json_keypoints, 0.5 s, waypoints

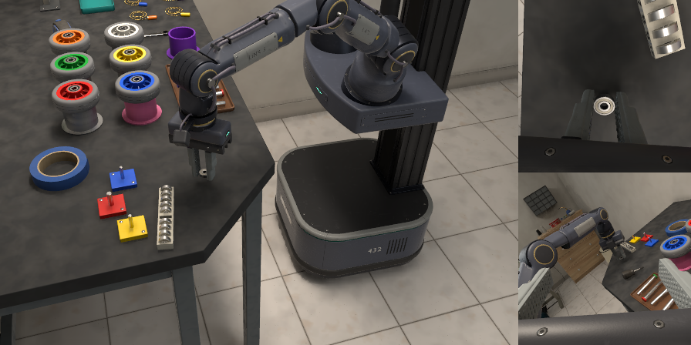R 393 -41 301, 39 92 -7, 82 -38 -42, 110. L 574 495 31, -1 2 -100, 83 -55 -2, 21. Camera 675 1348 772, -18 -73 -66, -97 24 1
{"right": {"points": [347.1, -151.1, 309.9, 340.0, -16.1, 328.9, 446.9, -65.4, 273.7]}, "left": {"points": [575.5, 492.1, 150.8, 591.4, 483.3, 30.5, 557.2, 506.0, 31.3]}}

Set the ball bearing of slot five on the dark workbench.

{"right": {"points": [347.2, -151.0, 309.7, 340.1, -16.1, 328.8, 447.1, -65.3, 273.7]}, "left": {"points": [576.6, 496.9, 142.3, 589.1, 484.2, 22.3, 559.3, 505.0, 22.5]}}
